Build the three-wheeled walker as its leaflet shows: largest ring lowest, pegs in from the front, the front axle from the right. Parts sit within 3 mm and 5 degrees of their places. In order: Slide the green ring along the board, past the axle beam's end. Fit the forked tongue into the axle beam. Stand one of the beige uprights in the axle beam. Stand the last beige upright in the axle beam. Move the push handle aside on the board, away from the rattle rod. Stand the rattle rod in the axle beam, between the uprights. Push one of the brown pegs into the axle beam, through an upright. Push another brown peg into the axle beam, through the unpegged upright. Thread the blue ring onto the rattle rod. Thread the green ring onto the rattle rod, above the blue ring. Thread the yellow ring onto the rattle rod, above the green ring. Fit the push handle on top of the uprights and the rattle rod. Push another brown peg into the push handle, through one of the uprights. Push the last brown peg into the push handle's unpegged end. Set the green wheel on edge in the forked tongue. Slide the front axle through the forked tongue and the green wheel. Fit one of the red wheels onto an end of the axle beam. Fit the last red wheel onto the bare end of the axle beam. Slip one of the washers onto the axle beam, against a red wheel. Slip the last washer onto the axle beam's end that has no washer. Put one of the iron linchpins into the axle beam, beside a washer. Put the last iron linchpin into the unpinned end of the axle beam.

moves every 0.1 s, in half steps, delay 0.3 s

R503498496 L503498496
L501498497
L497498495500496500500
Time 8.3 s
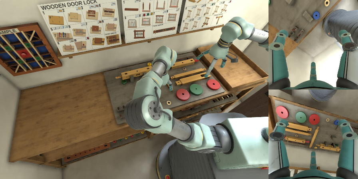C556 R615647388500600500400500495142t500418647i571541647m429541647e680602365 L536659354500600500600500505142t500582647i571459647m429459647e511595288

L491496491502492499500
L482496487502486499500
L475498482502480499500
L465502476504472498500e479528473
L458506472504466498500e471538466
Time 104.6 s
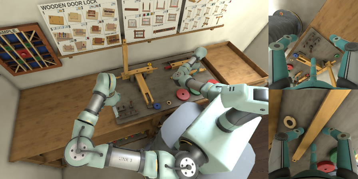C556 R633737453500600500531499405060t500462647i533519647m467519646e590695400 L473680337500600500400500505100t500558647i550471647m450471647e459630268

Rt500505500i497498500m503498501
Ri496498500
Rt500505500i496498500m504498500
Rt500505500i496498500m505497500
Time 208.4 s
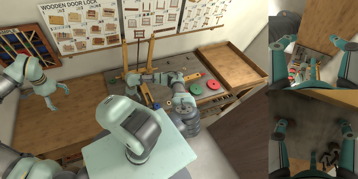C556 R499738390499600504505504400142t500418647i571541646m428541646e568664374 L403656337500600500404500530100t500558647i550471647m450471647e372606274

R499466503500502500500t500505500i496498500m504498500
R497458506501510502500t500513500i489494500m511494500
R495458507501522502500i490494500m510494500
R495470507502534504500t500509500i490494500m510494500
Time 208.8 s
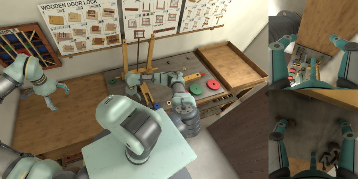C556 R499736390499600503505503400142t500420647i570540647m430541647e568663374 L403656337500600500404500530100t500558647i550471647m450471647e372606274

R495482507503544505500t500506500i490494500m510494500
R495490507504548507500t500505500i490494500m510494500
R495492507504550507500t500505500i490494500m510494500
R494494506503550505500t500506500i490494500m510494500
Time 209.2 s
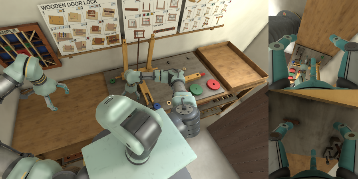C556 R498731392498600504490504401115t500434647i556532647m444533647e568660375 L403656337500600500405500530100t500558647i550471647m450471647e372606274

R494494506503550505500t500508500i490494500m510494500
R495494507501550506500t500509500i490494500m510494500
R495494507501550506500t500509500i490494500m510494500
R497494506501550506500t500509500i489494500m510494500
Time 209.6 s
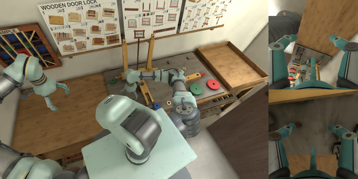C556 R497731393496600507463505407090t500441647i543525647m456525647e568660375 L403656337500600500404500530100t500558647i550471647m450471647e372606274

R497496506501550506500t500508500i489494500m511494500
R499496507499550507500t500511500i489494500m511494500
R497496508499550507500t500512500i489494500m511494500
R499496507499552507500t500512500i495497500m506496500
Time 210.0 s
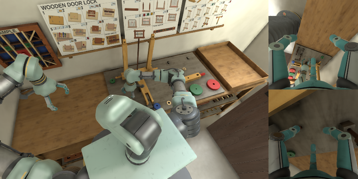C556 R496730395495600508438504421063t500453647i531518647m468518647e568660375 L403656337500600500404500530100t500558647i550471647m450471647e372606274

R499496507499552507500t500513500i495497500m505497500
R499496507498550505500t500513500m504498500
R500496509498550505500t500504499i494496498m506496498
R500494509498550505500t500511495i484491492m517491492
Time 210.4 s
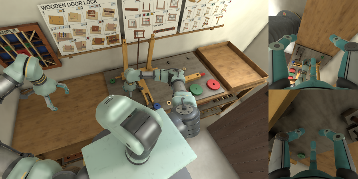C556 R496730396494599509419500442039t500468647i522513647m478513647e568660375 L403656337500600500404500530100t500558647i550471647m450471647e372606274

R502494508497550506500t500504499i496498499m504498499
R502494508497550506500t500509498i493496497m507496497
R502496508496550505500t500497503i508505504m491505504
R502496508496550505500t500497502
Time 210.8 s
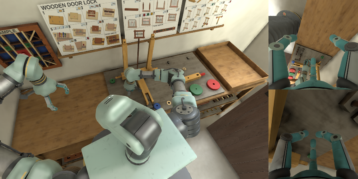C556 R496730398494599510406497467014t500480644i511506643m490506643e568660376 L403656337500600500404500530100t500558647i550471647m450471647e372606274

R502496508496550505500
R504496507496550505500
R504496507496550505500
R504496507495552503500
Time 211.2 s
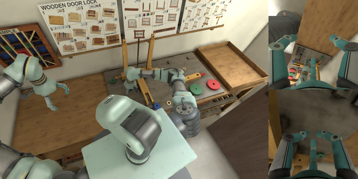C556 R496729399494599509400494494026t500478646i518510646m482511646e567659376 L403656337500600500404500530100t500558647i550471647m450471647e372606274

R505496509495552503500
R505496509495550503500
R505496509496550502500
R504496507496550502500
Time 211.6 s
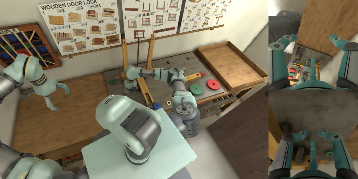C556 R496729401494600508403492523028t500478647i518511647m481511647e567659376 L403656337500600500404500530100t500558647i550471647m450471647e372606274

R504496507496550502500
R506496508494550501500
R506496508494550501500
R506496508494552501500
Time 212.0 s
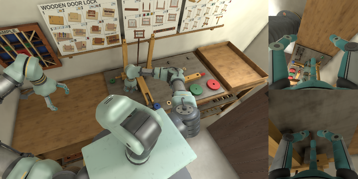C556 R497729402495600507413492549028t500478647i518511647m481511647e566658376 L403656337500600500404500530100t500558647i550471647m450471647e372606274

R506496508496552500500
R508496507495550498500
R508496507495550498500
R507496505495550498500
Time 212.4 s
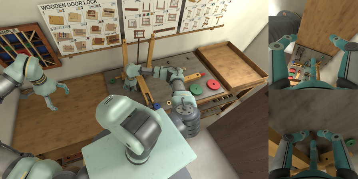C556 R498729404496600505430494571028t500478647i518511647m481511647e565657377 L403656337500600500404500530100t500558647i550471647m450471647e372606274

R506494506495550498500
R506494508495546498500
R506494506495542498500
R506496503496532497500
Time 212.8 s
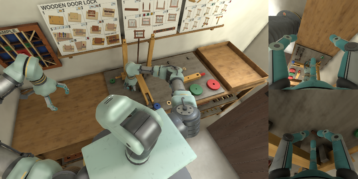C556 R499729405499600502453497588028t500478647i518511647m481511647e564656377 L403656337500600500404500530100t500558647i550471647m450471647e372606274

R504498500497522499500
R504498498499512498500
hold
R502496499
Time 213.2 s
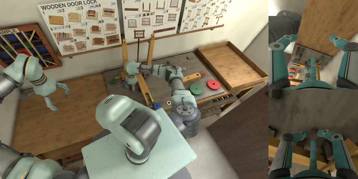C556 R499728406500600500471500596028t500478647i518511647m481511647e563655378 L403656337500600500404500530100t500558647i550471647m450471647e372606274

hold
hold
R500514500501498502500
R500530500
R502544499
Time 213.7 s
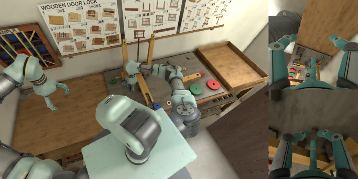C556 R500728406500600500474500596028t500478647i518511647m481511647e563655378 L403656337500600500404500530100t500558647i550471647m450471647e372606274

R501546497
R502540499
R501534497500498500500
hold
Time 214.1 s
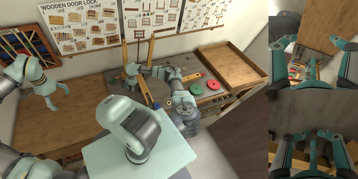C556 R500734407500600500473500596028t500478647i518511647m481511647e562659377 L403656337500600500404500530100t500558647i550471647m450471647e372606274

R501510497
hold
hold
hold
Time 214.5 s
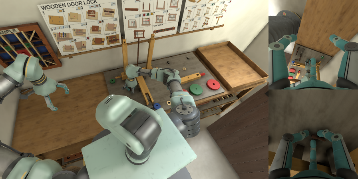C556 R499739407500600500472500596028t500478647i518511647m481511647e561661376 L403656337500600500404500530100t500558647i550471647m450471647e372606274

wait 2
R502500499
hold
R501502497
R503504496t500505500i496498500m504498500
hold
R503502496t500505500i496497500m505498500
Rt500505500i496497500m504498500
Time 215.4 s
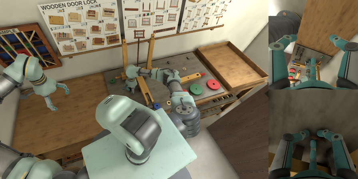C556 R499739407500600500472500596027t500478647i518511647m481511647e561661376 L403656336500600500404500530100t500558647i550471647m450471647e372606274

Rt500505500i496497500m504497500
Rt500505500i496498500m504497500
Rt500505500i500501500m501500500
R503502496t500502499i496499498m504499498
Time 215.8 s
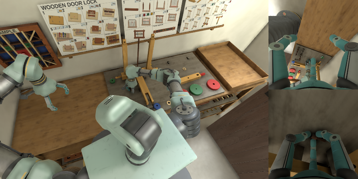C556 R499739407500600500472500596016t500485647i514508647m486509647e561661376 L403656336500600500404500530100t500558647i550471647m450471647e372606274

Rt500506497i490495495m510495495
Rt500509494i484491491m515491491
Rt500511493i483491490m517491490
Rt500510494m516492491
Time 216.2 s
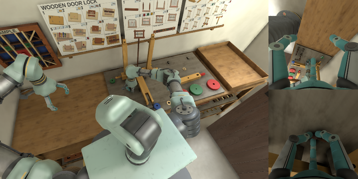C556 R499739407500600500472500596011t500489646i513507647m487508647e561661376 L403656337500600500404500530100t500558647i550471647m450471647e372606274

Rt500507497i484496492m516495492
Rt500504498i487496493m512495493
R502496499t500505498
R501496497t500496504i501502503m499502503
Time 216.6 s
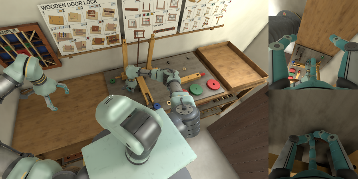C556 R499740406500600500472500596000t500496642i508503644m492503644e561662376 L403656337500600500404500530100t500558647i550471647m450471647e372606274

Rt500497504i499501503m500501503
R501498497t500499503m501500502
Rt500502501i496499500m504498500
Ri495498500m505498500
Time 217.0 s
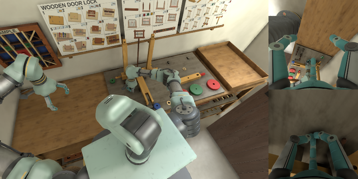C556 R499739406500600500472500596001t500494645i509504646m491504646e561661376 L403656337500600500404500530100t500558647i550471647m450471647e372606274

Rt500502499i496499498m503499498
Rt500505498i493498497m506497497
hold
Rt500506497i492496496m508496496
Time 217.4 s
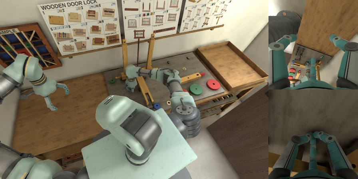C556 R499739406500600500472500596000t500493647i508503648m492504648e561661376 L403656336500600500404500530100t500558647i550471647m450471647e372606274

Rt500511494i486493492m514492492
Rt500514492i481490488m518490488
hold
hold
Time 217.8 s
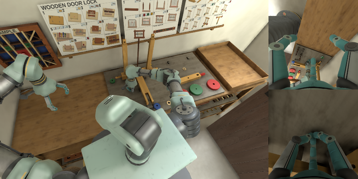C556 R499739406500600500472500596000t500494647i507503647m493504647e561661376 L403656336500600500404500530100t500558647i550471647m450471647e372606274

hold
hold
R502498499500500500500
hold
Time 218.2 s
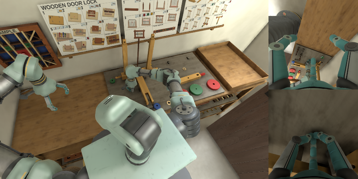C556 R499739406500600500472500596000t500495647i507503647m494504647e561661376 L403656336500600500404500530100t500558647i550471647m450471647e372606274

hold
hold
hold
hold
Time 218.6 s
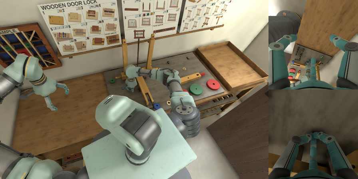C556 R499739406499600500472500596000t500495647i506503647m494504647e561661376 L403656337500600500404500530100t500558647i550471647m450471647e372606274

hold
Rt500513492i483491488
Rt500512492i484492489m515491489
R504500498t500505495i491496493m508495493
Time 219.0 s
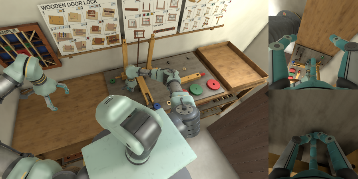C556 R499739407500600500472500596000t500495647i506503647m494504647e561661376 L403656337500600500404500530100t500558647i550471647m450471647e372606274

R505500497t500491499i504504498m495503498
Rt500483500i513509500m487508500
Rt500483502i513509502m487508502
R501498497i510506502
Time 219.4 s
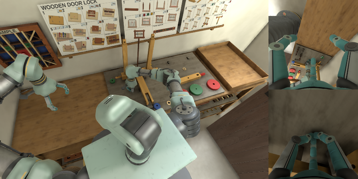C556 R499739407500600500472500596000t500494645i507504646m494504646e561661376 L403656337500600500404500530100t500558647i550471647m450471647e372606274

Rt500495501i506503501m495503501
hold
Ri503500501m497501501
Rt500501499i498498499m502498499
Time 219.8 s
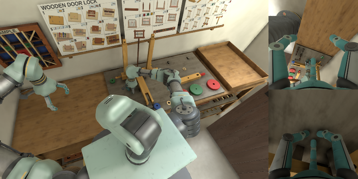C556 R499739406499600500472500596027t500477646i518511646m482511646e561661376 L403656336500600500404500530100t500558647i550471647m450471647e372606274

Rt500506498i493495497m507495497
Rt500510496i487492494m513492494
Rt500511496i487492493m513492493
R502486499t500496502i506504503m493504503
R504472498t500492504
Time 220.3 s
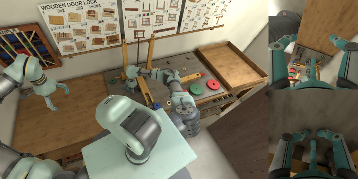C556 R499740406500600500472500596020t500480645i515509644m485509644e561662376 L403656337500600500404500530100t500558647i550471647m450471647e372606274

R504454498500502500500i510506505
R505442497
R503444496499502498500
R504454498
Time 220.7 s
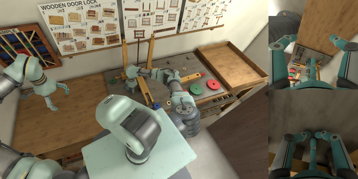C556 R500738407500600500472500596023t500480646i517510646m483510645e562660376 L403656337500600500404500530100t500558647i550471647m450471647e372606274

R504472498
hold
R501494497
hold
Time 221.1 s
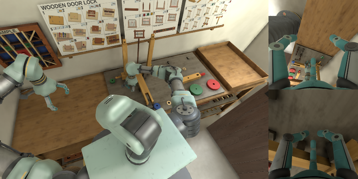C556 R500730406500600500473500596028t500478647i519511646m481511646e563656378 L403656337500600500404500530100t500558647i550471647m450471647e372606274

hold
R503472496503492501500
R505444493503482501500
R510406488503470501500
R512382485501460502500
